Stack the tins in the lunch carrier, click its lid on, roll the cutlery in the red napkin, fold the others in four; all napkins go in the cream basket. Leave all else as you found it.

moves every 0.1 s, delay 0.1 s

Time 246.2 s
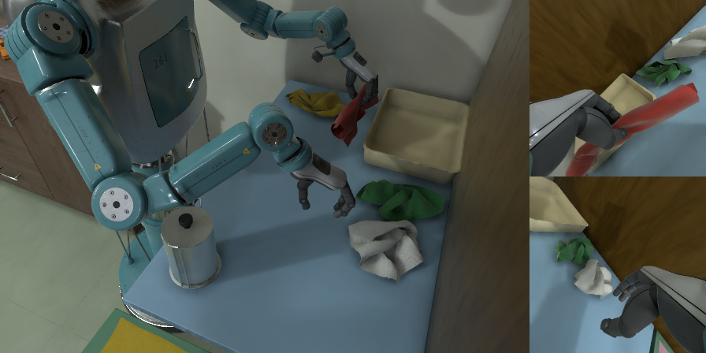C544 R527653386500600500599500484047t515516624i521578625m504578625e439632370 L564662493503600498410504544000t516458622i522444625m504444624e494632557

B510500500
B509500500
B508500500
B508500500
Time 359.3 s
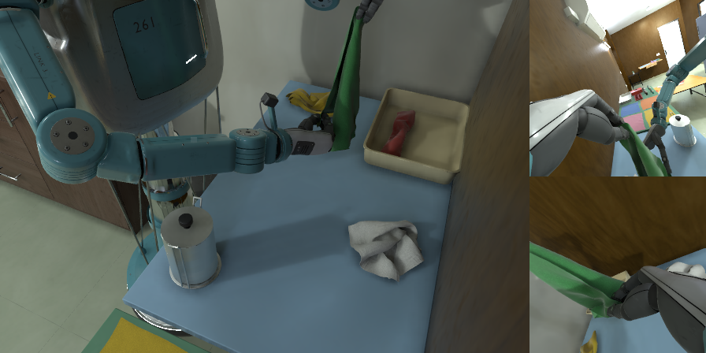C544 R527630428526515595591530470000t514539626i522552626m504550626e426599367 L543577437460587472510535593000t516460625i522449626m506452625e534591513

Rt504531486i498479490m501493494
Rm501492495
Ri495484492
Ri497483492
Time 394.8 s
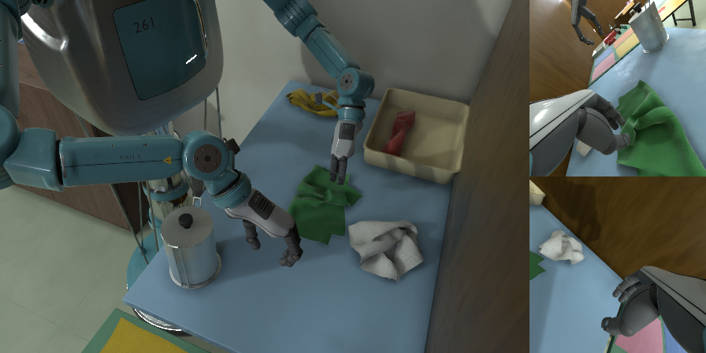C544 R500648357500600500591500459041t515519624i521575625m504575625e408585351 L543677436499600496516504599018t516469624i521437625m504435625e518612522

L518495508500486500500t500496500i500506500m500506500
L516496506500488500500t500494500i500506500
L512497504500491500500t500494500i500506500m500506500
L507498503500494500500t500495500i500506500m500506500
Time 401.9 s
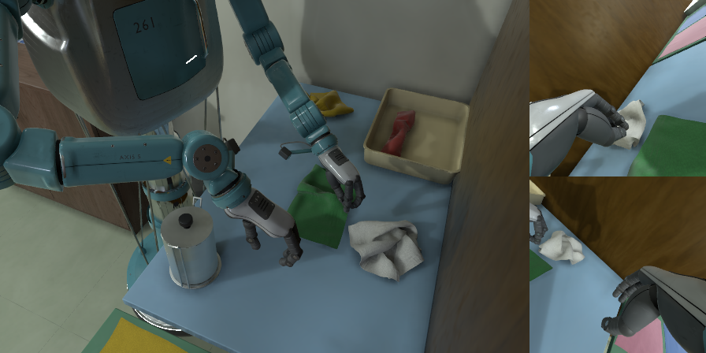C544 R500648357500600500591500459041t515519624i521575625m504575625e408585351 L547679413521594472445535576000t514457623i523449625m504450625e500625511

L516504528504513503500
L515505527504514503500
L515505525504513503500
L513504522503511503500
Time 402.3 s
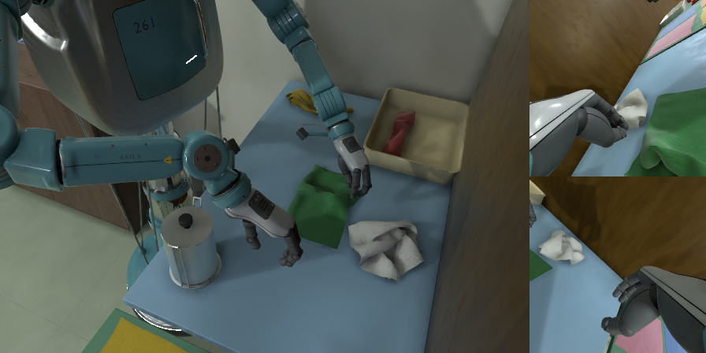C544 R500648357500600500591500459041t515519624i521575625m504575625e408585351 L553681425513596474459528587000t514457623i523449625m504450626e517613521

L510503516502508502500
L506502510501504501500
L503500505501502501500
hold
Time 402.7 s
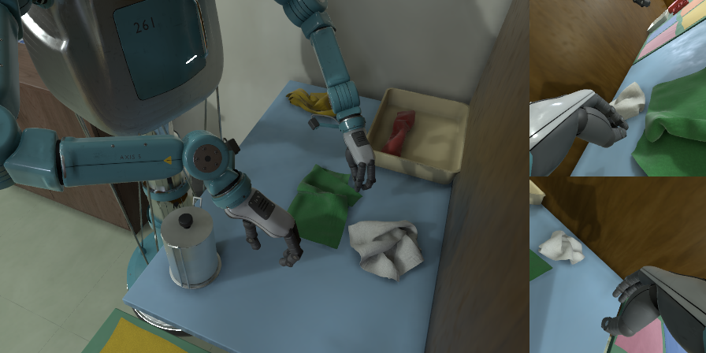C544 R500648357500600500591500459041t515519624i521575625m504575625e408585351 L556682430509597476466526590000t514457623i523449625m504450626e524605522

hold
L499501499
Lm500501500
L500502500
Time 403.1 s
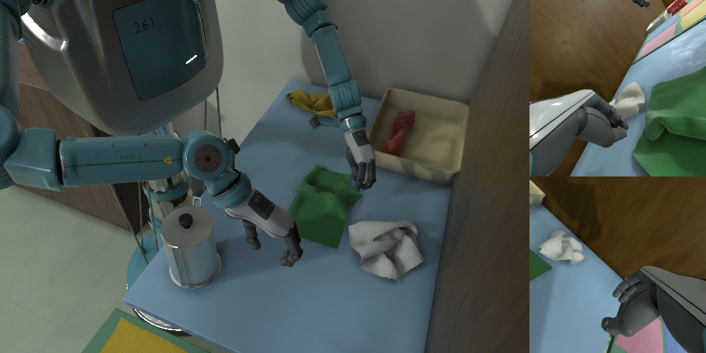C544 R500648357500600500591500459041t515519624i521575625m504575625e408585351 L556682430509597476466525591000t514457623i523449625m504450626e525605522

L500505500m500501499
L500508500
L500511501
L500512501t500501500i500499500m500499500
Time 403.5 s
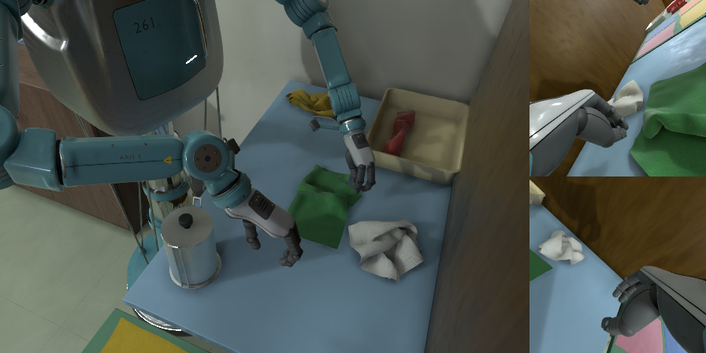C544 R500648357500600500591500459041t515519624i521575625m504575625e408585351 L556684430509597476466526591000t514457623i523449625m504450625e524605521

L500512501t500504500i500496500m500496500
L500511500t500507501i501494501m500494501
L500511500i501494501
L500509501i499496500
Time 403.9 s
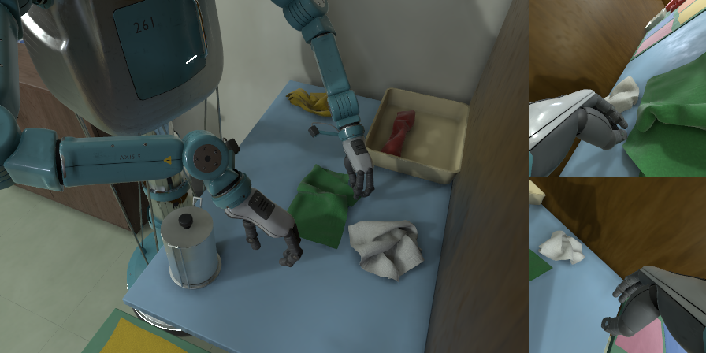C544 R500648357500600500591500459041t515519624i521575625m504575625e408585351 L556690430509597476466526591003t514462623i523444626m504445626e523607517

L500507501i499499500
Lt501500500
L500501500i499501500
hold
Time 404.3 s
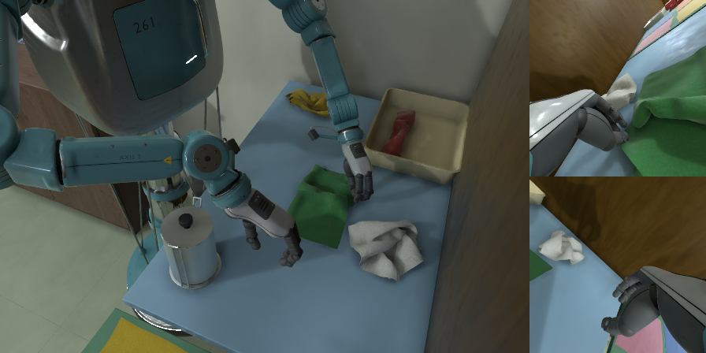C544 R500648357500600500591500459041t515519624i521575625m504575625e408585351 L556692430509597476466526591005t514463624i522443626m504444626e523608516

Lt501499500i499501499
hold
L500501500t501499501
L500502500
L500502500
hold
L501503503
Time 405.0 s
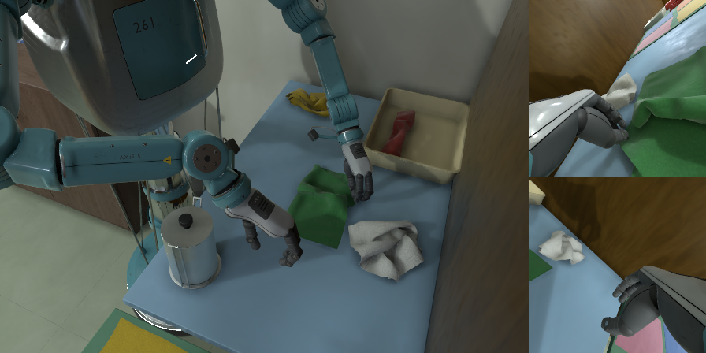C544 R500648357500600500591500459041t515519624i521575625m504575625e408585351 L556692430509597476466526590002t515461624i521444625m504444626e523608516

L501502506t500502500
L502502509500499499500
L502502509t499504500
L501502509500500500500t499504501
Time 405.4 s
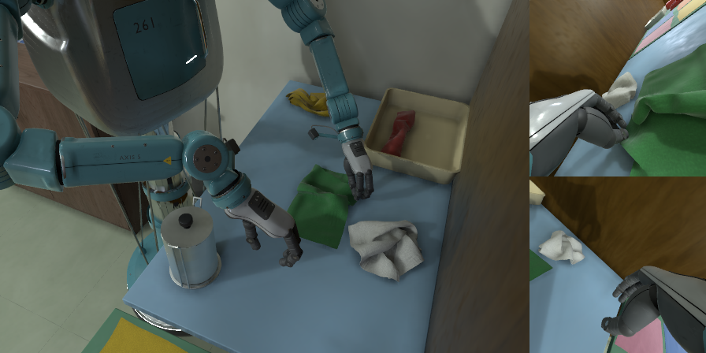C544 R500648357500600500591500459041t515519624i521575625m504575625e408585351 L557692433510597476465526590001t516460623i521444625m504444626e522608518

L501501509t499505501
L502502509
L502502509t499505501
L502502509
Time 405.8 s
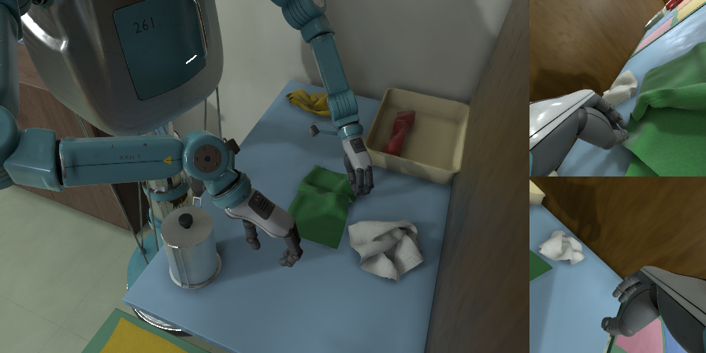C544 R500648357500600500591500459041t515519624i521575625m504575625e408585351 L558692437509597475466526590002t516461623i521444625m504444626e523607521

L501502509t498505502
L502502509t498505502
L501502509
L501503509t499506502
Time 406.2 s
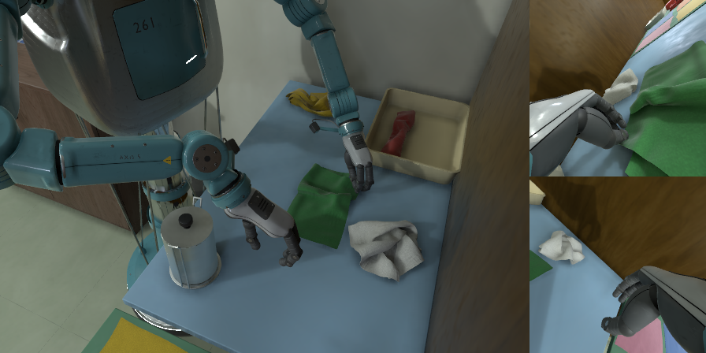C544 R500648357500600500591500459041t515519624i521575625m504575625e408585351 L558692439509596475466526590002t515461624i521444625m504444626e524606522

L501503510
L500502511
L499503511
L500503510t499506501
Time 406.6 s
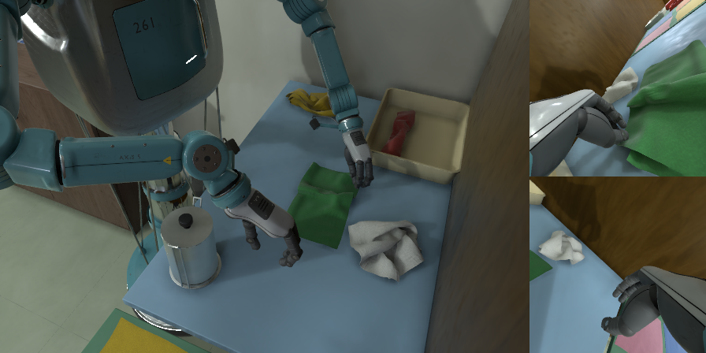C544 R500648357500600500591500459041t515519624i521575625m504575625e408585351 L559692443509596475466526590002t515461625i521444625m504444626e524605526

L501503510t499507501
L500502510
L500502510
L500503510
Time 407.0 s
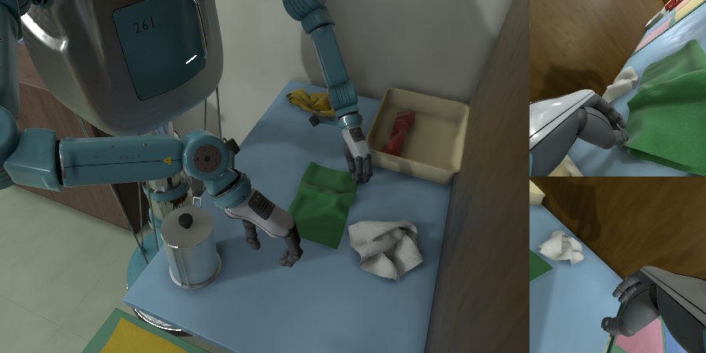C544 R500648357500600500591500459041t515519624i521575625m504575625e408585351 L559692447509596475466526590004t515463625i521444625m504444626e524604529

L500503510
L499502510
L500502510t500505501
hold
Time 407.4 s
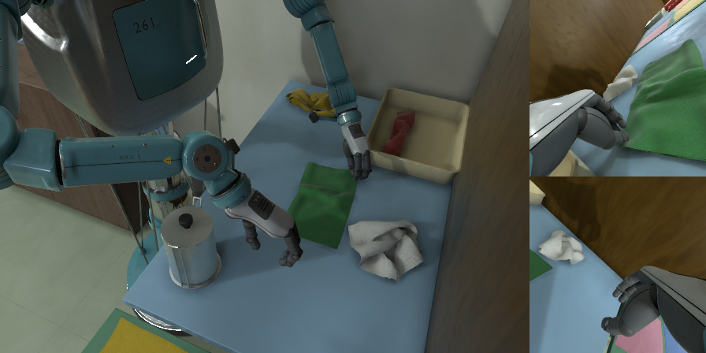C544 R500648357500600500591500459041t515519624i521575625m504575625e408585351 L559692450509597475466526590004t515463624i521444625m504444626e524604531

hold
hold
L500500501t500504501
L499499501
L499496501t500503501
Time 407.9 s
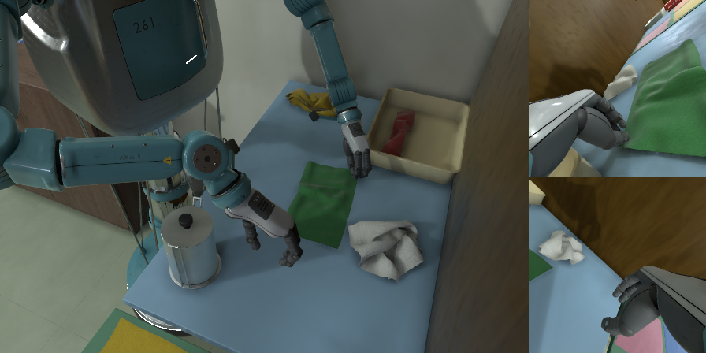C544 R500648357500600500591500459041t515519624i521575625m504575625e408585351 L559692451509597476466526590005t515464625i521444625m504444626e524603532

L499492501500501500500i500499500m501499499
L497489500501503500500t500498499
L494487498502505500500t500498499i500497500m500497500
L490487495503507501500t500500499i500496500m500496500
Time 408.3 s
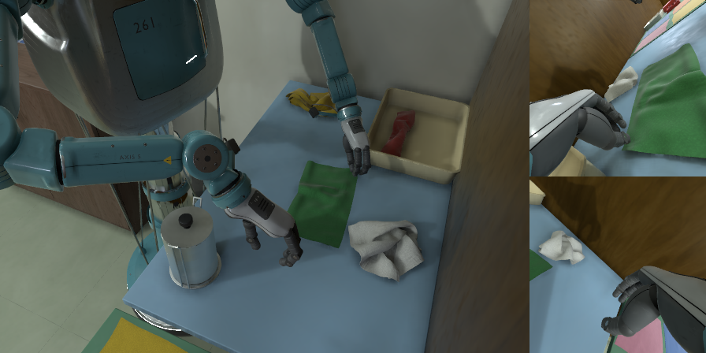C544 R500648357500600500591500459041t515519624i521575625m504575625e408585351 L558689452509597476467525591008t515467625i521443625m504444625e525601534

L487487493504510501500i500497500
L484487492505513501500t500505500i500495500m500495500
L482487492506514501500t500502500i500498500m500497500
L481487492506514501500t500506500i500494500m500494500
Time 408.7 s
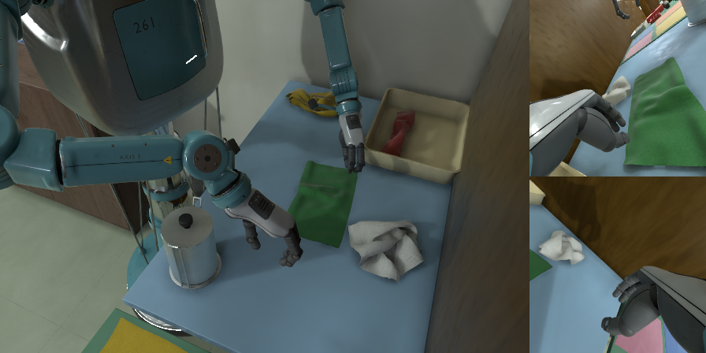C544 R500648357500600500591500459041t515519624i521575625m504575625e408585351 L552683449505598482483519597015t515468624i521438625m504439625e534589529

L481487492506514501500t500502500i500498500m500498500
L481489491506515501500t500507500i500493500m500493500
L479492490505514501500t500502500i500498500m500498500
L476496489504514501500t500507500i500493500m500493500
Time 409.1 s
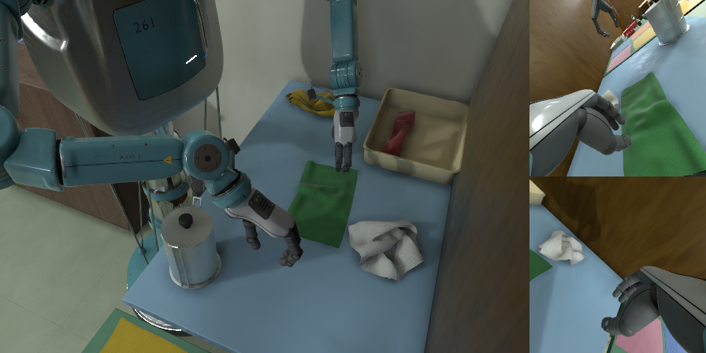C544 R500648357500600500591500459041t515519624i521575625m504575625e408585351 L545678446501599488501512599022t515472624i521435625m504435625e539579521

L474500488504513500500t500502500i500498500m500498500
L472502486503513500500t500507500i500493500m500493500
L471503486502513500500t501502500i500498500m500498500
L474503487502512500500t501507500i500493500m500494500
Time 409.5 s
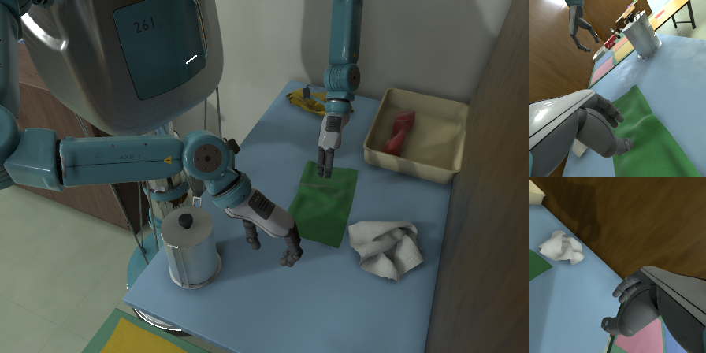C544 R500648357500600500591500459041t515519624i521575625m504575625e408585351 L532677440499600494523506597035t515478624i521428625m504428625e541573506

L478503488502510500500t500511500i500490500m500490500
L484502491501507500500t500510500
L490502495500504500500
L495501498500502500500
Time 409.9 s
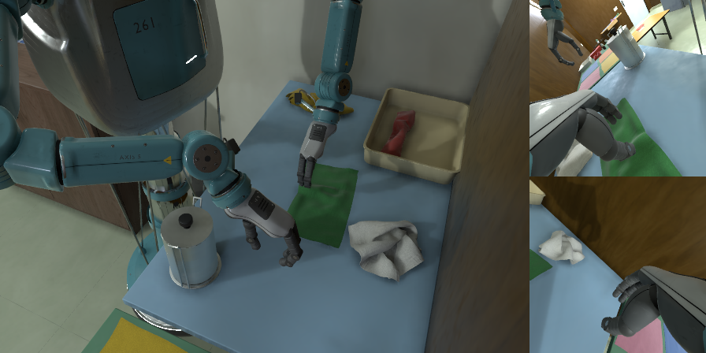C544 R500648357500600500591500459041t515519624i521575625m504575625e408585351 L524678436498600496535504594053t515487625i521419625m504419625e540573499

hold
hold
hold
hold
Le500502504
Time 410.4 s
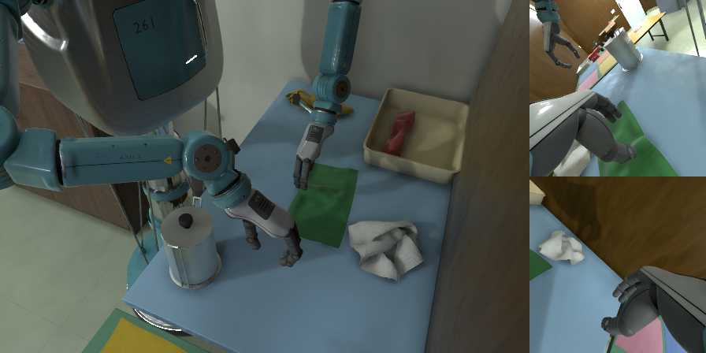C544 R500648357500600500591500459041t515519624i521575625m504575625e408585351 L523679435498600496537504593057t515489624i521417625m504417625e539573498

hold
Le500504506
hold
Le500504506
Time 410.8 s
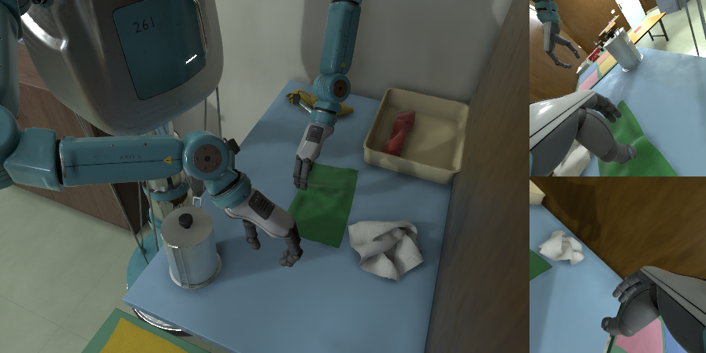C544 R500648357500600500591500459041t515519624i521575625m504575625e408585351 L523679435498600496537504593057t515489624i521417625m504417625e539574500

hold
Le500504506
hold
Le500504505
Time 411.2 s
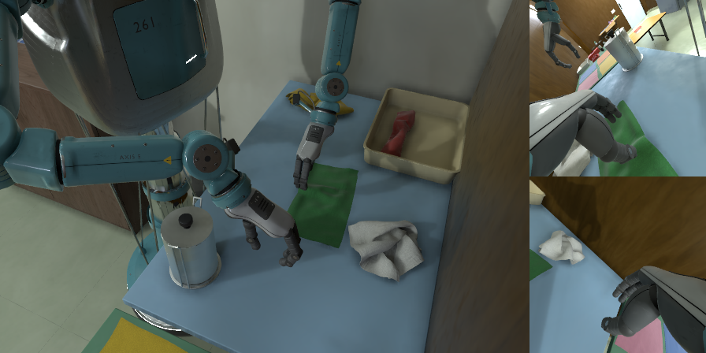C544 R500648357500600500591500459041t515519624i521575625m504575625e408585351 L523679435498600496537504593057t515489624i521417625m504417625e539575502

hold
Le500503506
Le499505507
Le499506507
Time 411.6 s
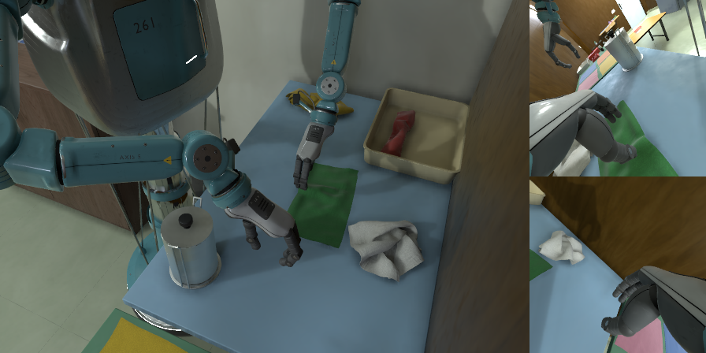C544 R500648357500600500591500459041t515519624i521575625m504575625e408585351 L523679435498600496537504593057t515489624i521417625m504417625e539577504

Le499506507
L500500500e499507509
Le498509510
Le497511512
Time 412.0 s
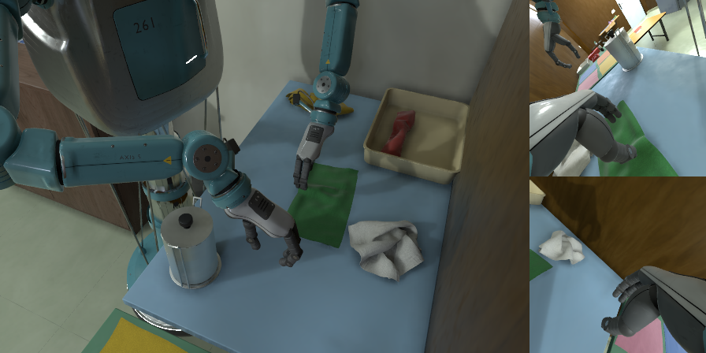C544 R500648357500600500591500459041t515519624i521575625m504575625e408585351 L523678435498600496537504593057t515489624i521417625m504417625e539579507

Le495514514
Le493518516
Le494516514
hold
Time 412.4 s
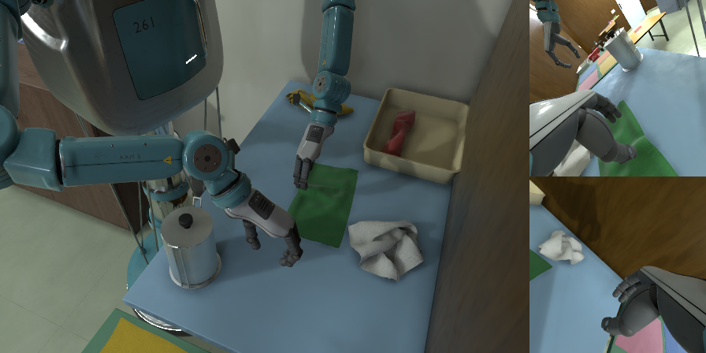C544 R500648357500600500591500459041t515519624i521575625m504575625e408585351 L523678435498600496536504593057t515489624i521417625m504417625e536587514

hold
hold
L500500500
Lt500501500
L500504500
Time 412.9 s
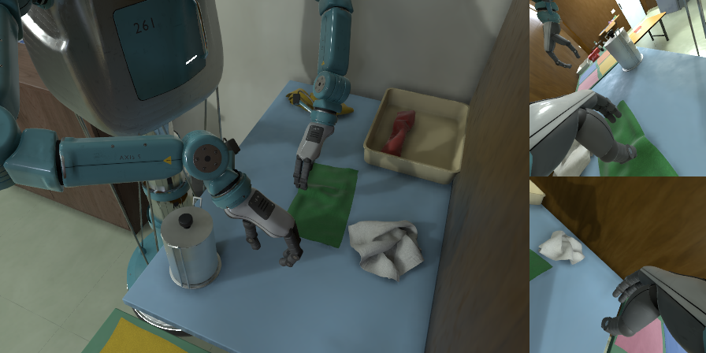C544 R500648357500600500591500459041t515519624i521575625m504575625e408585351 L523679435498600496537504593057t515489624i521417625m504417625e536587515

L499508499500499500500i500499500m500499500
L498513498t500501500
L498517499500499500500
L499517499i500499500
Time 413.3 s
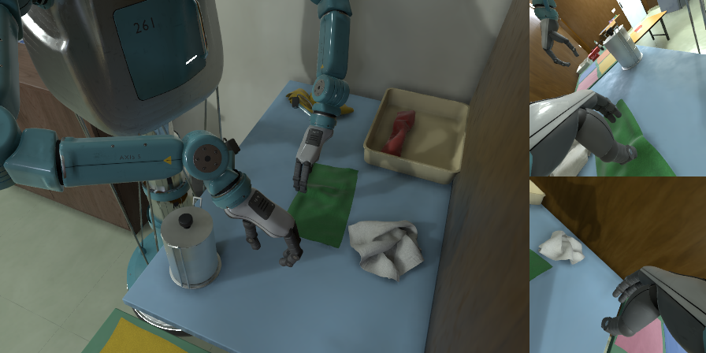C544 R500648357500600500591500459041t515519624i521575625m504575625e408585351 L522683435498600496536504593059t515490625i521417625m504416625e535591513

L499514499500499500500
L500512500
L500512500
L500510500
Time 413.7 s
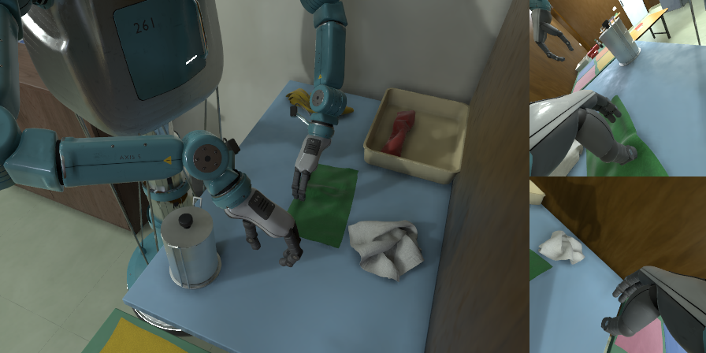C544 R500648357500600500591500459041t515519624i521575625m504575625e408585351 L522688435498600496535504594059t515490625i521416625m504416625e533595512

L501507500
L500504500
hold
L500500500
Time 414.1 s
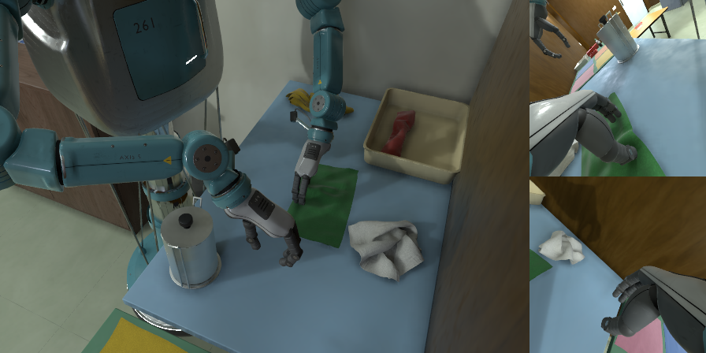C544 R500648357500600500591500459041t515519624i521575625m504575625e408585351 L522691434498600496535504594059t515490625i521416625m504416625e531597512

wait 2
L500501500
L500503500
L500504500
L499504500t500499500i500502500m500501500
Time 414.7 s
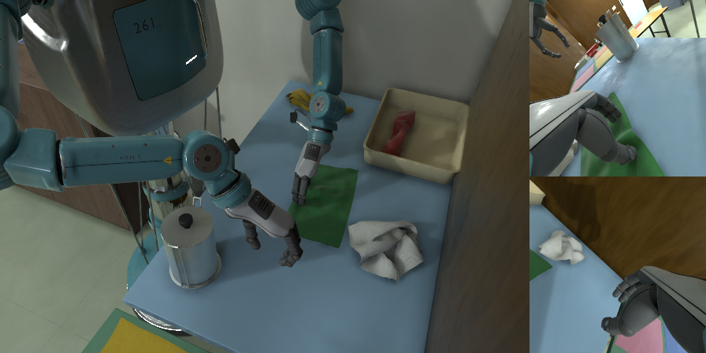C544 R500648357500600500591500459041t515519624i521575625m504575625e408585351 L522692434498600496535504594059t515490624i521416625m504416625e530598511

L499503499t500495500i500504500m500502500
L499504499t501488499i499507500m500504499
L499503499t501479498i499512499m500506499
L498503499t502472495i499516498m500509499
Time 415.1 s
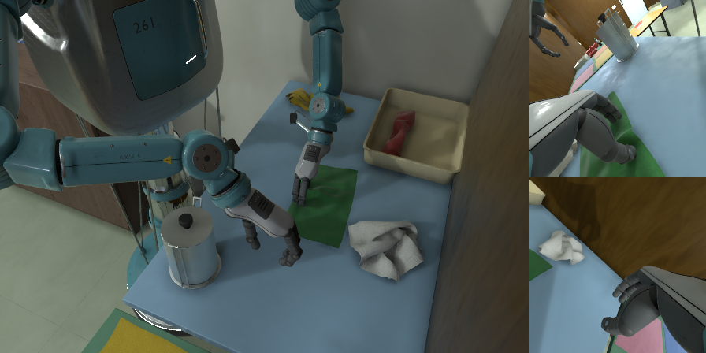C544 R500648357500600500591500459041t515519624i521575625m504575625e408585351 L522692434499600497535504594052t515486624i521421625m504419625e530598511

L498502498499500500500t502477496i500515498m500510499
L498501498t501488497i500509498
L498501498t500501501i500501500m500503500
L499501498t499511503i500494502m500499501
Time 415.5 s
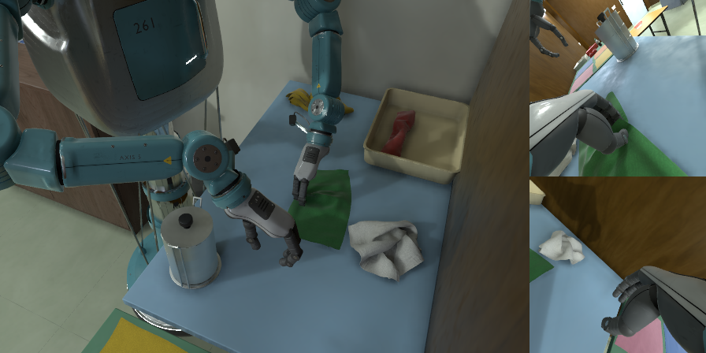C544 R500648357500600500591500459041t515519624i521575625m504575625e408585351 L522693433499600496535504594014t517462620i521437623m504429624e530599510

L499500497t498518504i501489503m500496502
Li501492502m500498501
L499502498t499513503
L499504499t499506502i500502500m500502500
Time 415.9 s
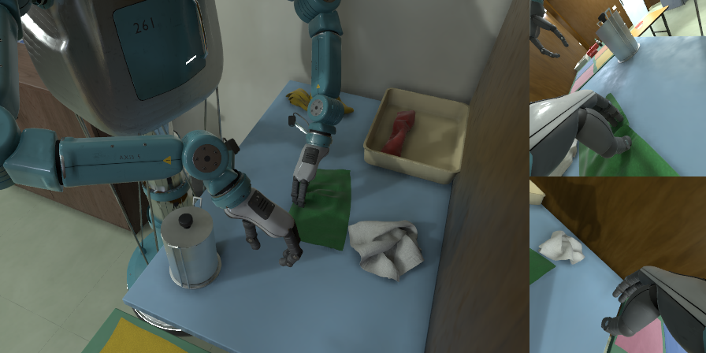C544 R500648357500600500591500459041t515519624i521575625m504575625e408585351 L521693432499600496534504594032t515474623i521427626m504427625e530599509

L499504500t500499500m500501500
L499504500t500492499i500506499m500502500
L499503499t501483496i499510498m500505499
L499503498t502476493i499515496m500508498
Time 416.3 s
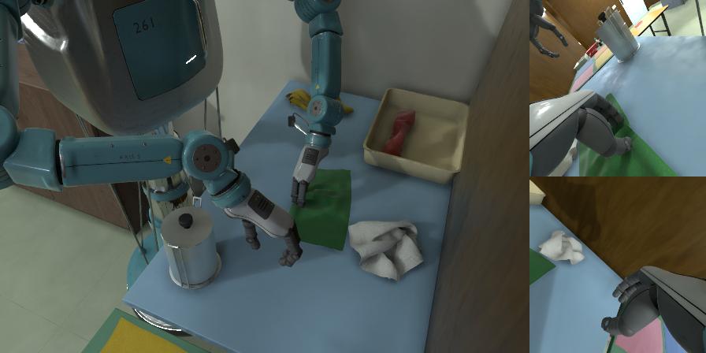C544 R500648357500600500591500459041t515519624i521575625m504575625e408585351 L521693431499600496535504594028t515473624i521432625m504428625e530598508

L498502498t502479493i499514496m500508498
L499500498t501486495i500510497m500507498
L499501498t501491497i500508498m500505499
L499502497t501491497i500509497m500504499
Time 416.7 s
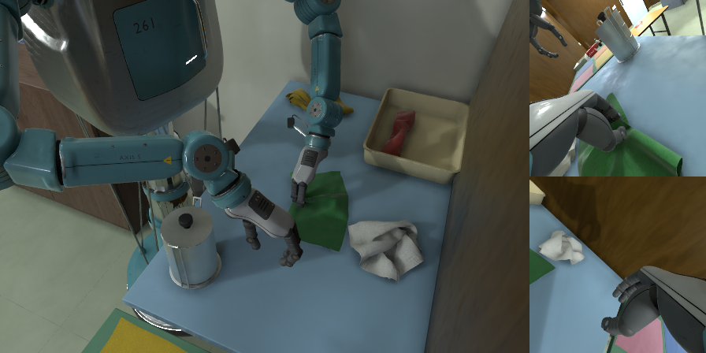C544 R500648357500600500591500459041t515519624i521575625m504575625e408585351 L521693430499600496535504594001t516456619i521441623m504438623e530599507

L499503498t501490496i500510497m500503500
L499504498t501489496i500511497m500503500
L498503498t501488496m500504500
Lt501487495i499512496m500504499
